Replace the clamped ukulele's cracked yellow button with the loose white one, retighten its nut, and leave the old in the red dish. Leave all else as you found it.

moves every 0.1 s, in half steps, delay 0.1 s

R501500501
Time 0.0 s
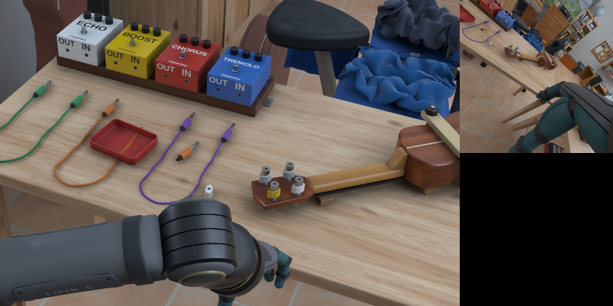C539 R514657381500600500563500578081t513490603i518589604m503590605e425632351

B504500500
B514500500
B528499500
B542499500
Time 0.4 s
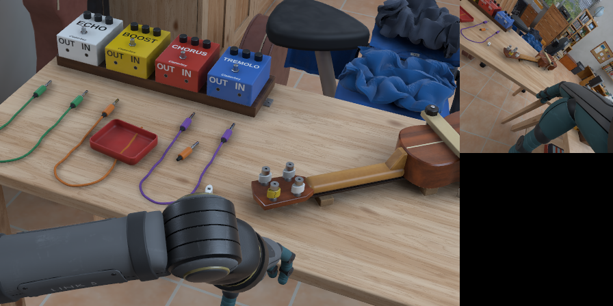C539 R516657383500600500563500578081t513490603i518589604m503590605e426632353

B552499500
B559499499
B562499499
B561499500
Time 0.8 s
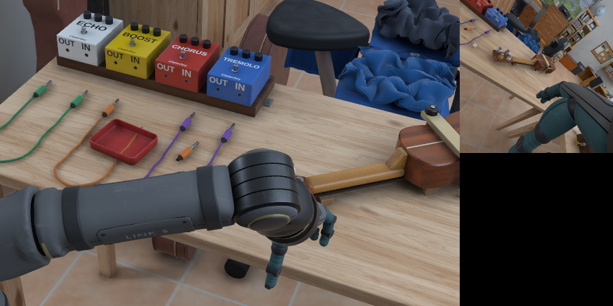C539 R531657401500600500563500578081t513490603i518589604m503590605e440632369

B557499500
B549499500
B539499500
B525500500
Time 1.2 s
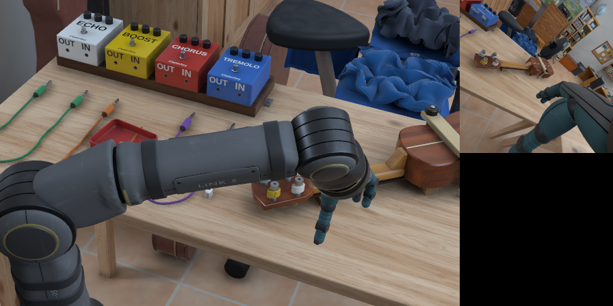C539 R546658419500600500563500578081t513490603i518589604m503590605e455632388

B511500500
hold
hold
hold
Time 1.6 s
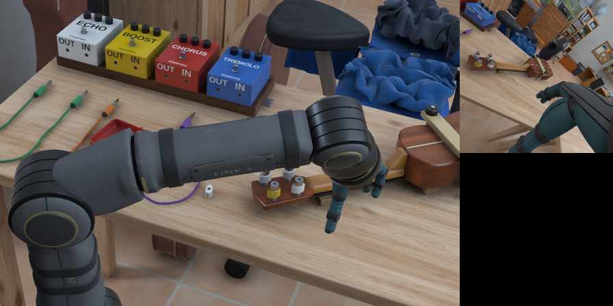C539 R548657422500600500563500578081t513490603i518589604m503590605e460632393

hold
hold
R501490501e500490500
R501474501e500474500
R501456501e500458500
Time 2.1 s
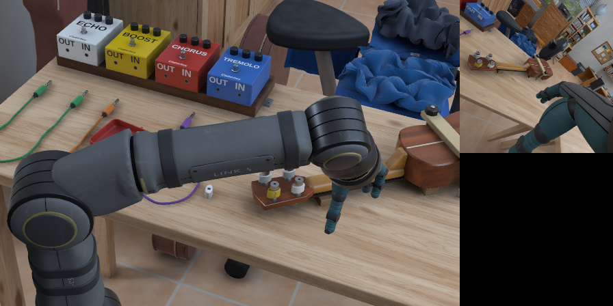C539 R548657422500600500563500578081t513490603i518589604m503590605e460632393

R501448501e500448500
R503450500e500448500
R503462500e500460500
hold
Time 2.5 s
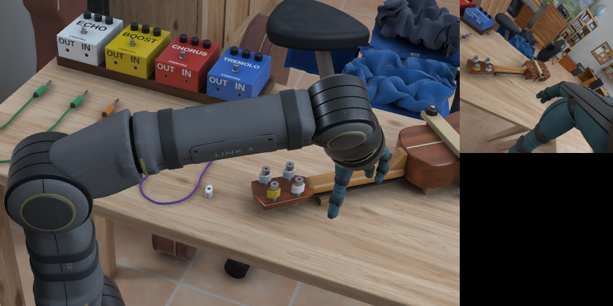C539 R548650422500600500563500578081t513490603i518589604m503590605e460625393

R500492500
hold
hold
hold
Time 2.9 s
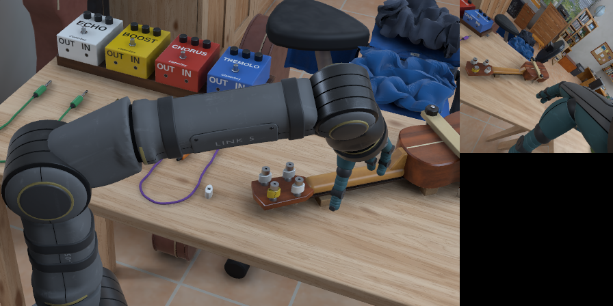C539 R548647422500600500563500578081t513490603i518589604m503590605e460622393

hold
Ri499500500m500494500
Ri497500500m500472495
Ri496500500m501453477
Ri496500500m502457463
Rm503476466
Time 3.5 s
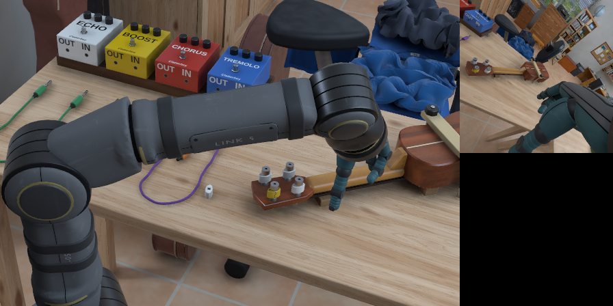C539 R548647422500600500563500578068t513490603i515589604m502551593e460622393

Rm501492481
hold
Rm500499495
R506500505500504500500t500502501i500497501
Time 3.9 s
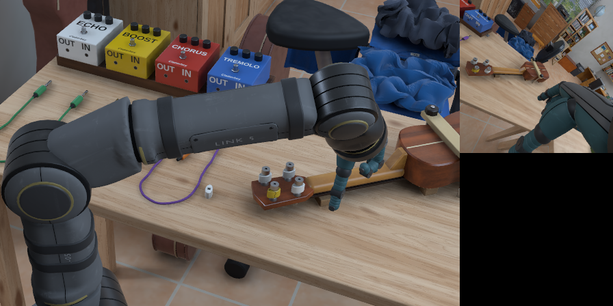C539 R548647422500600500563500578060t513490603i513588604m505537566e460622393

R525500523500520500500t500508501i500492501
R551500545500540500500t500512501i500488501
R576500571500556500500t500512501i500490500
R593500591500566500500i500494499
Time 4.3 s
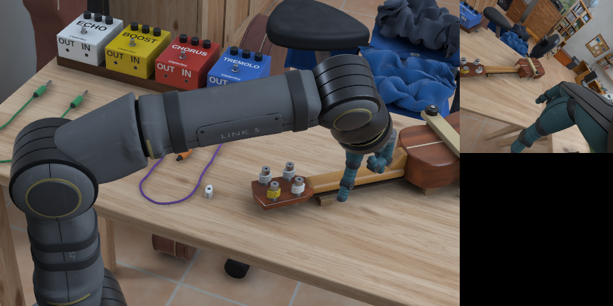C539 R554647427500600500575501566044t513500605i513575606m505536562e463622395

R598500606501570499500t500505499i500494499
R595500616501574499500t500503498i500490499
R584500625500576497500t500507499i500490500
R566500634500578497500t500510500i500488500
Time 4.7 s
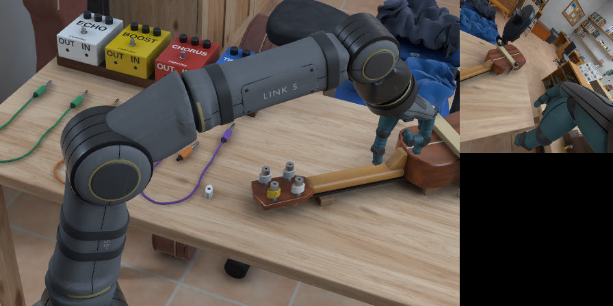C539 R568647442499600499593501537033t513506605i513567605m505536562e473623401

R531502640500580497500t500511500i500495500
R493504638501582496500t500511500i500495500
R445512622501584496500t500503500i500498500
R410522602500584497500t500508498i501486497m500500499
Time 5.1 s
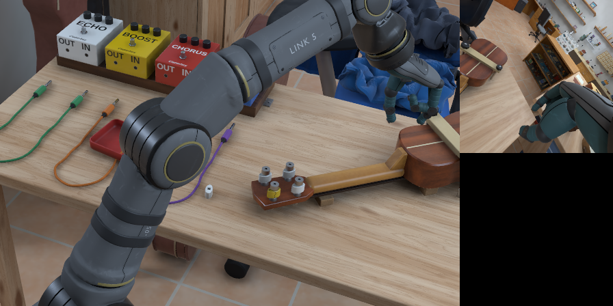C539 R572648463499600499600501494017t513518605i513559605m505536562e488629416

R387536576501584499500t500501500i500498500m500501500
R377548557501584499500t500504499i500496499m500500501
R375562541500584500500t501518495i502485495m500500499
R378576528499582499500t500501500i500503500m500500501
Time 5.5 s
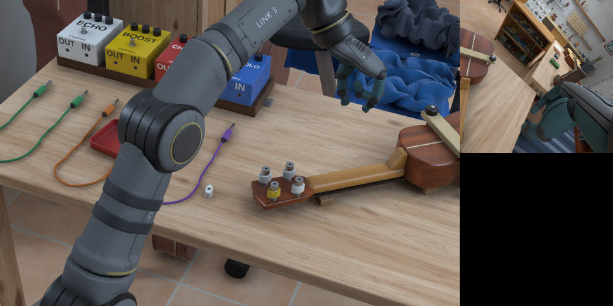C539 R552655477500600500584500445006t513525603i514549604m505537562e484634429

R388592521499580501500
R400604513499578501500m500500501
R418616508499576501500i499505501
R439620505499574501500
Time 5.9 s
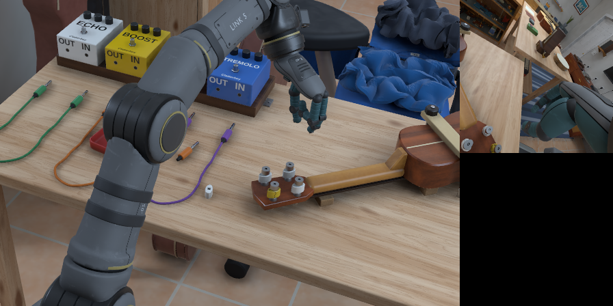C539 R537668480500600500557500418011t513523604i513555605m505537563e481635433

R460610502500572500500
R479592500500566500500
R491560498500546500500
hold
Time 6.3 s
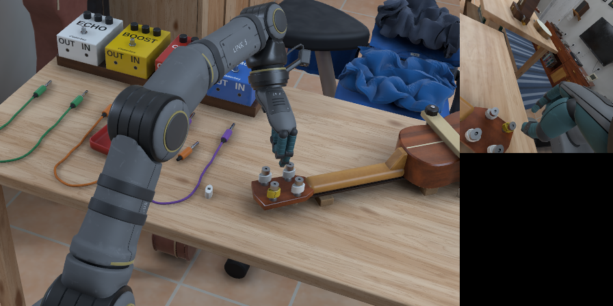C539 R530686480500600500519500402012t513522604i513556605m505537563e482640439

R499510499501510501500
hold
hold
hold
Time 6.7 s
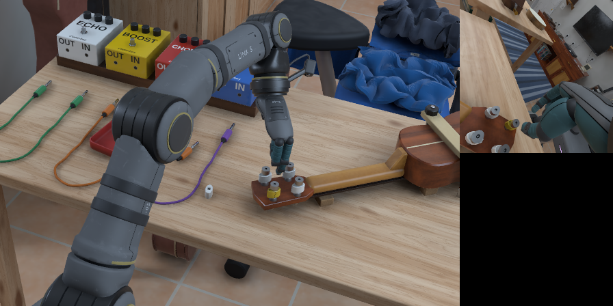C539 R530688480500600500515500401012t513522604i513556605m505537563e482640439

R503516500
R503534500
R503552500
R500558500
R500552500
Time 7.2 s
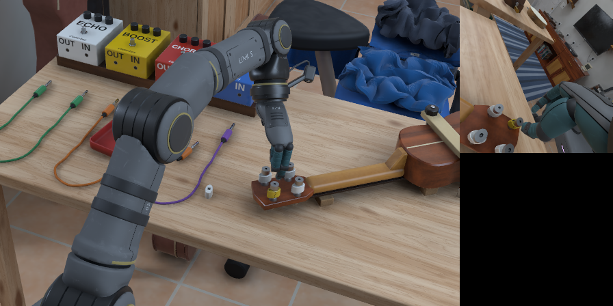C539 R530692480500600500515500401012t513522604i513556605m505537563e482641439

R500540500
R501524499
hold
hold
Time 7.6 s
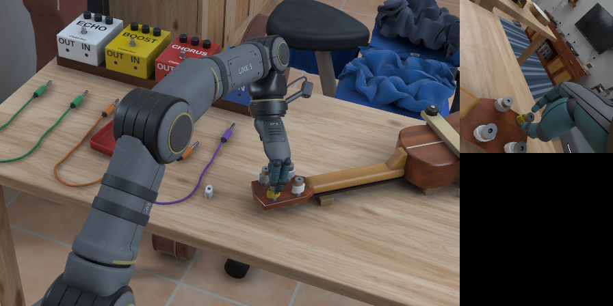C539 R530699481500600500515500401012t513522604i513556605m505537563e482641440

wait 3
Rt500502500i500498500
R500500500500498500500t500504500i500496500
hold
R500500500500500500500t499504500i500496500
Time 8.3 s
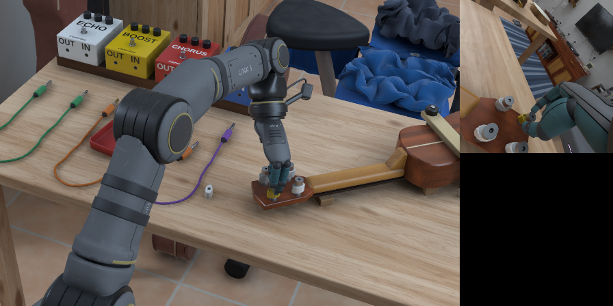C539 R530700480500600500515500401009t513524604i513554605m505537563e482641440

Ri500496500
Rt500503500i501496500
Rt500503500i500501500
Rt501500500i500498500
R503500500500492500500t501504499i501494498m500500499
R503498500500482500500t501508497i502488496m500500497
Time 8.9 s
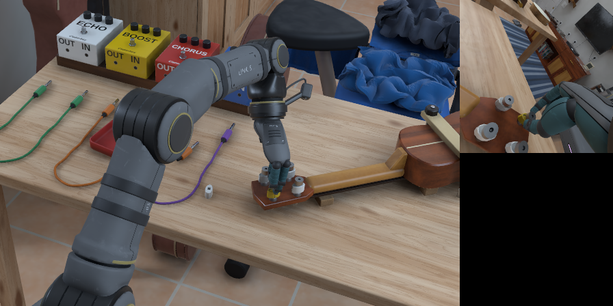C539 R530700480500600500515500401005t513527604i513552606m505537563e482641440

R500498500500462500500t501511496i502487495
R500498500500442500500i502488496m500500497
R500498500500412500500m500500497
R503498500500386500500t500508498i502490497
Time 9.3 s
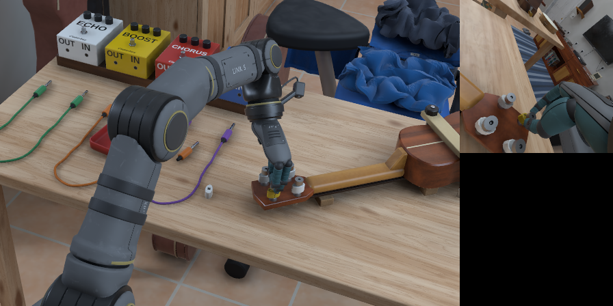C539 R530700480500600500531500405002t513529604i513550605m505537560e480639438

R503498500500368500500m500500497
R500498500500360500500
R500498500500358500500t501510497i501490497m500500497
R499498499500356500500t502512496i501490496
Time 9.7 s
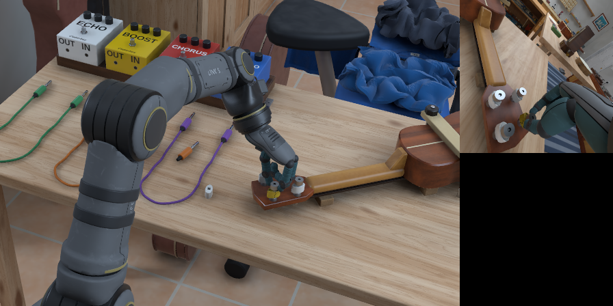C539 R530700480499600500583500444003t512527604i514549605m505537556e474629426

R499498499501356499500i502489496m500500498
R499500499501360499500i502489496m500501498
R500498500501374499500
R500498500501392499500
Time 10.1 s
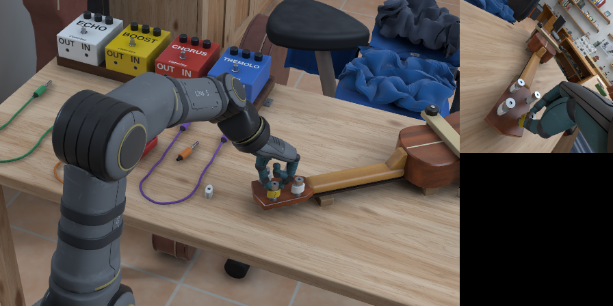C539 R530700480499600499598501520003t513528604i514550605m506537554e470623409

R500498500501404499500
R503498500503412500500
R503498500501414501500
R504498501501416501500t501509498
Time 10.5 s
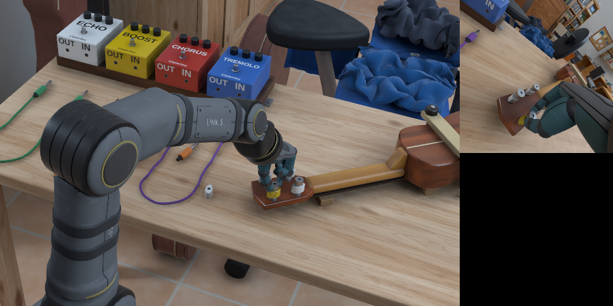C539 R530700480500600499571501570002t513530603i513551605m506538553e469622403

R501498501501410501500
R501498501503392500500
R503498503504374501500
R503496503504362501500
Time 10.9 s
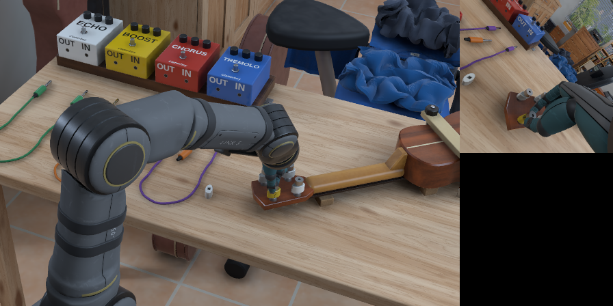C539 R530700480500600498529502596002t513530604i513552606m506538553e472623406

R502496504504356504500
R500498503503354503500i502486495
R501498501502354504500
R501498501502356504500
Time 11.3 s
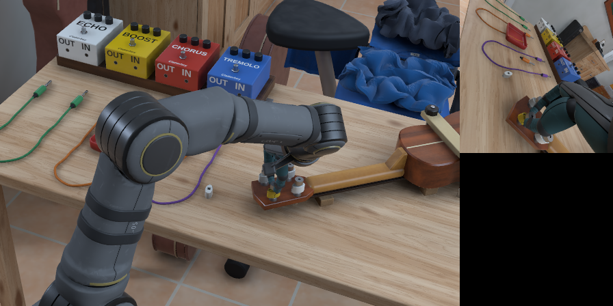C539 R530700480502600499455502589003t513529604i514550605m506538553e483628416

R503498500500356503500
R501498499500356503500
R501498499500372503500
R501498499499414504500
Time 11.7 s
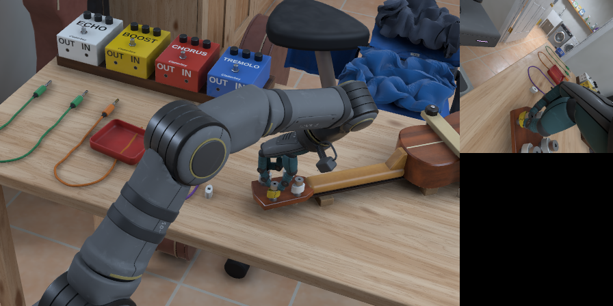C539 R530700480501600501405501530003t514528605i514550605m506538553e495638427

R503498500497454503500
hold
hold
hold
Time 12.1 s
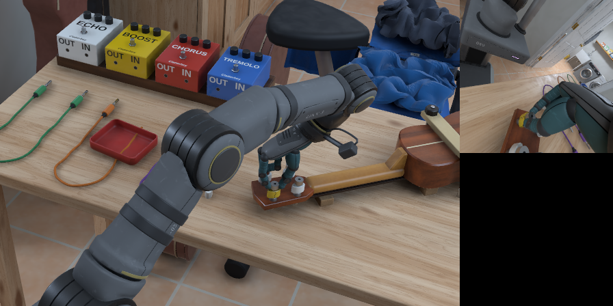C539 R530700480500600500400500492003t513529605i514550605m506538553e499645433

R501500499500500500500
hold
hold
hold
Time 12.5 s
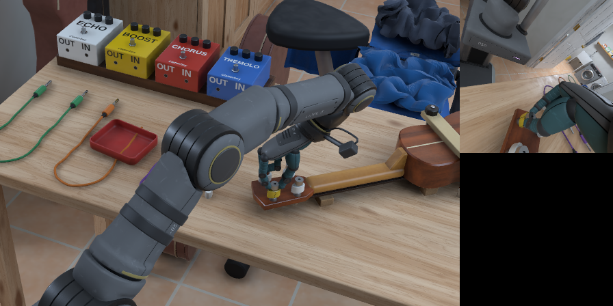C539 R530700480500600500400500491003t513529604i514550605m506538553e499645433

R501500499500500500500
hold
hold
hold
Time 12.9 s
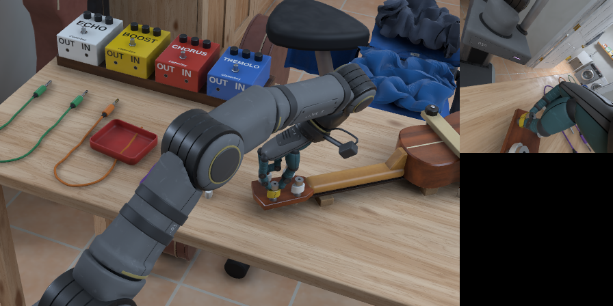C539 R530700480500600500400500491003t513529604i514550605m506538553e499645433

hold
R501498501500502500500t500506498i501493498
R501498501500504500500t500501500i500499500
Rt500499500i500501500
R500498500500506500500t500498500i500501500
R500498500499518501500t500498500i500502500
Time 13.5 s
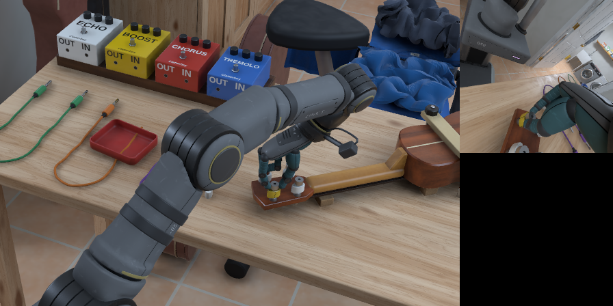C539 R530700480500600500400500493005t513528605i513552606m506538553e499645433

R500498500499536501500t500497500i500502500
R501500499500572500500i500503500
R500500500500606500500t500497500m500499503
R500498500500632500500m500500505
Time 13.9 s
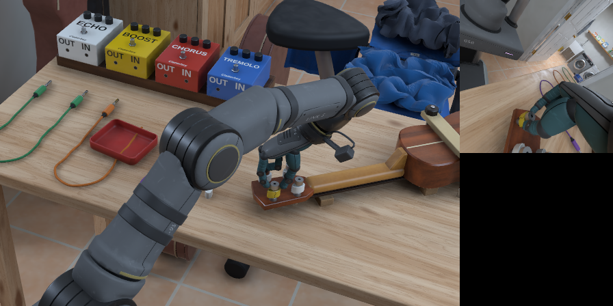C539 R530700481500600500401500510009t513525605i513554606m506538553e498642430

R501498499500642500500t500499500i499500500m500500505
R501498499501646501500m500500503
R501498499501648501500m500500502
R501498499500648500500m500500502
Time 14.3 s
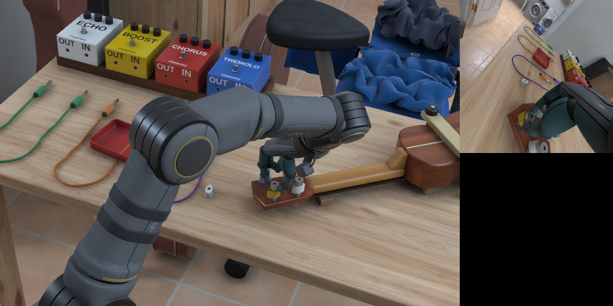C539 R530700481501600499434501575011t512523605i513555606m506537558e489631420

R500500497500646500500
R500500497500632500500m500500502
R501500499501618499500
R503498500501606499500m500500502
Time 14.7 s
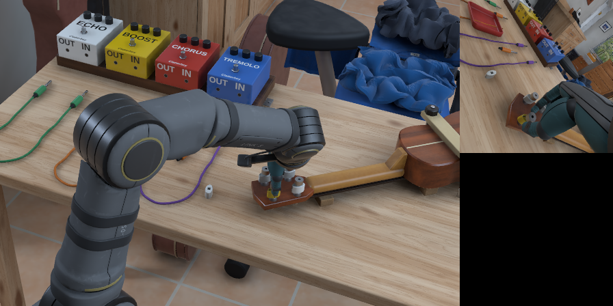C539 R530700480500600498507502600011t512523605i513555606m506537560e475624408

R501498501503596497500
R502496504504590498500
R502496504504586498500m500499501
R502498504501590499500
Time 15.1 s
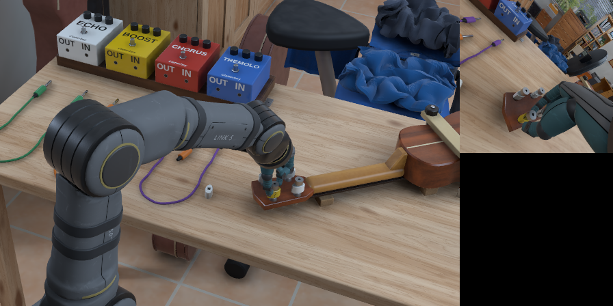C539 R530700480500600498559502581011t512523605i512555606m506537562e469622403

R503498503501600499500
R506496502500612497500
R507496501501626496500
R507496501501638496500
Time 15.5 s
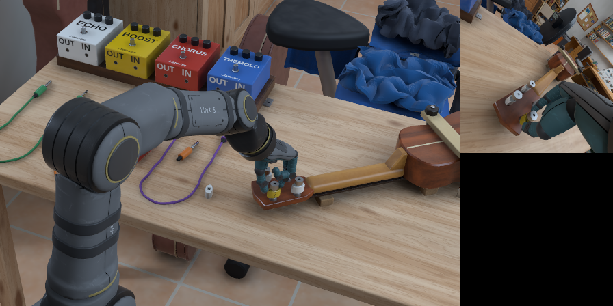C539 R529700480498600499591502541010t512523605i512555606m506536563e469623406

R504498501501646496500
R503498500500648497500
R501500499499648499500
R499500499499648499500
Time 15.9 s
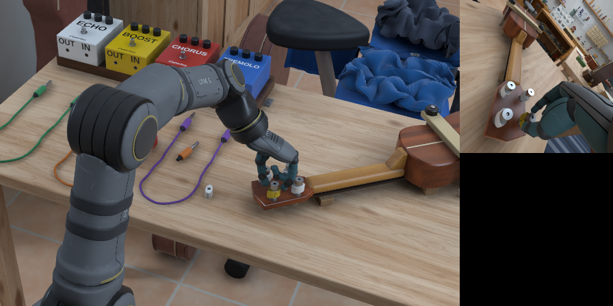C539 R530699481499600501594501465010t512523605i512555606m506536563e474626420

R499500499497648500500
R499500499497640500500
R499500499497600500500
R500500500497556500500
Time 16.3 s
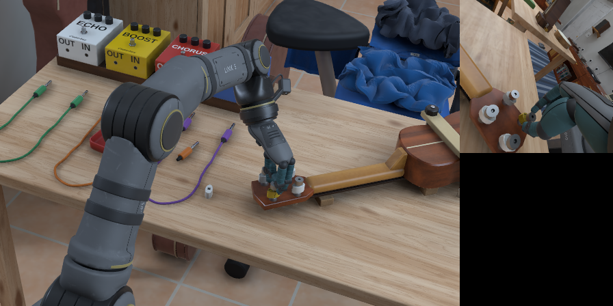C539 R530700481500600501539501408010t512523605i512555606m506536563e481637436

R501498499
hold
R501498499500502500500
hold
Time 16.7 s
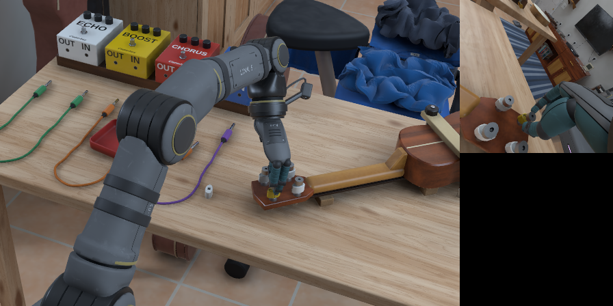C539 R530699481500600499515500401010t512523605i512555606m506536563e484641440

hold
Rt500506500i501494500
R500500500500498500500
Rt500506500i501493500
R500500500500496500500i500498500
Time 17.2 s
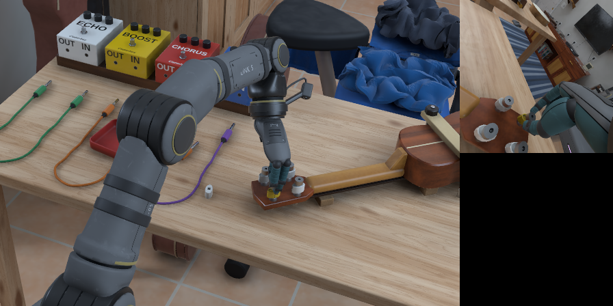C539 R530699480500600499515500401005t512527605i513552606m506536563e484641440

Rt501504499i501493498
R501500499501494501500t501508497i502489496m500500498
R501500499501486501500t501511496i502487495m500500497
R500498500500470500500
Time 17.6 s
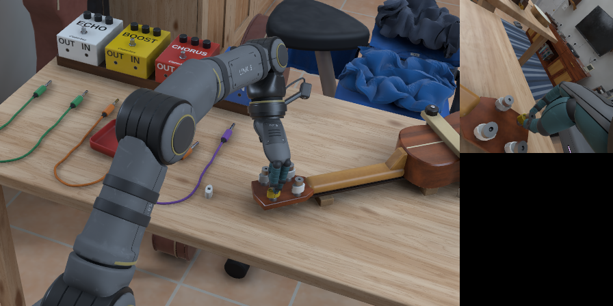C539 R530700480500600499517500401003t513528605i513551606m506536562e483641440

R501498501501434499500m500500497
R501498501500398500500m500500497
R501498499500370500500
R500498500500356500500m500500497
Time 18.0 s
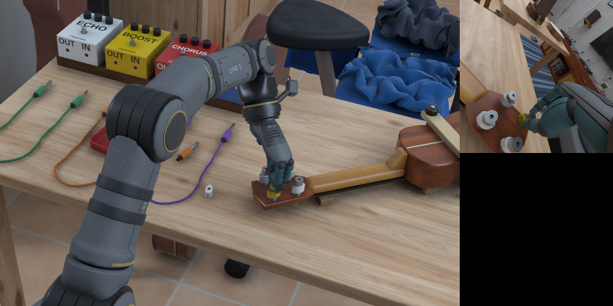C539 R530700480500600500545500411002t513529604i513550606m506536558e480636435

R500498500500352500500
R500498500500352500500
R500498500500352500500m500500498
R500500500501354499500
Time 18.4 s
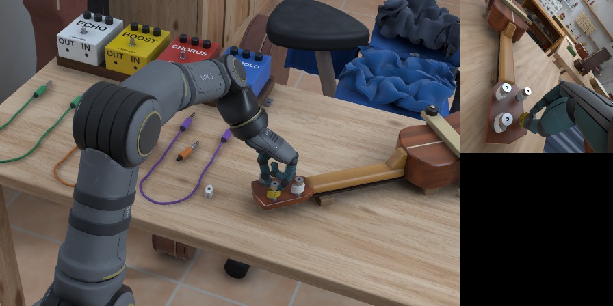C539 R530700480499600500595501470003t512528604i513550605m506536556e473626419

R499500499501368499500
R499498499503386500500m500501498
R500498500503400500500
R503498500503408500500
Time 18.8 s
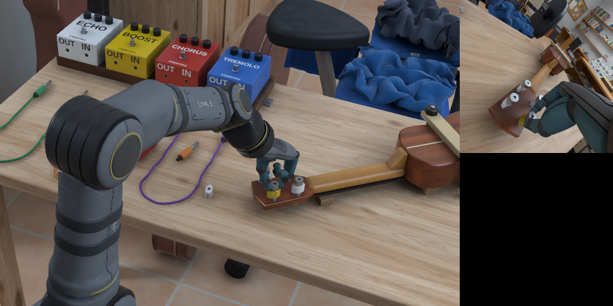C539 R530700480499600499590501543002t513529604i513551606m506537554e469622406

R503498500501412499500
R503498500501414499500
R503500500500410500500
R501498501501398501500
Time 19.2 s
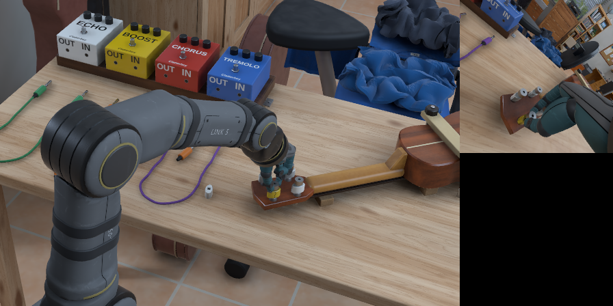C539 R530700480500600499559501581002t513529604i513551606m506538553e469622403

R503498503503382503500
R502498504503368503500t499508498
R502498504506358502500
R500498503504354504500
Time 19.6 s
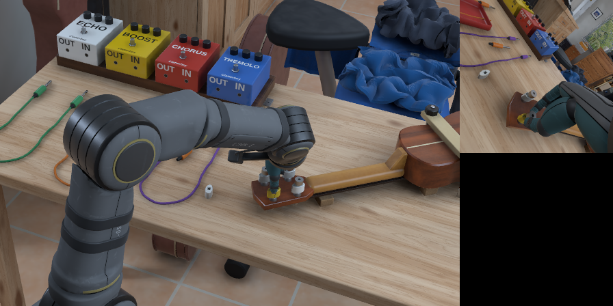C539 R530700480501600498503502600002t513530604i513551606m506538553e475624409

R501498501504352504500
R501498501502350504500t501510496
R503500500500350503500
R503500500500350503500
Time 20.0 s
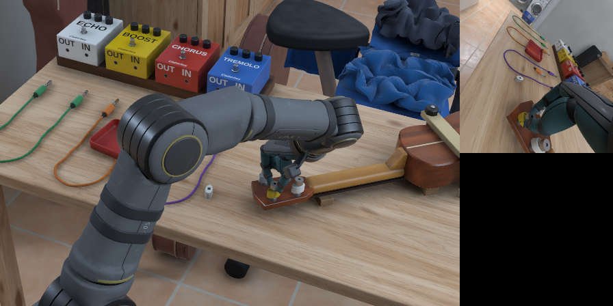C539 R530699480502600500430501571003t512528605i513550605m506537553e489631420

R501500499499358504500
R501498499499396504500
hold
R500498500499476501500
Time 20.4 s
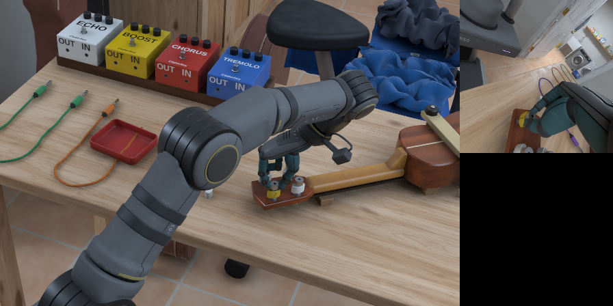C539 R530700480501600501400501503003t513529604i513550605m506537553e499643430

hold
hold
hold
Rt500505499i501494499
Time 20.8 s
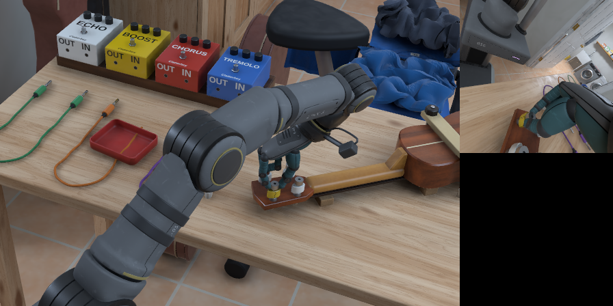C539 R530700480500600500400500492003t513528604i513550606m506537553e500645432

R503500500500502500500t500501500i500500501
Rt500499500i500501500
R501500499500506500500t500498500i500501499
R500500500500518500500t500498500i500502499e491490498
R500498500500536500500t500497500
R500498500500572500500t500498500i500502500
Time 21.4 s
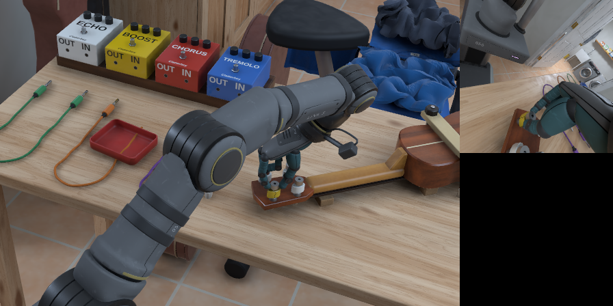C539 R530700480500600500400500495006t513526604i513553606m506537553e499644432

R500498500500606500500i500502500m500500502
R501498499500632500500t500499500m500498503
R501498499500644500500m499500506
R501498499501646501500t500499500m499500505
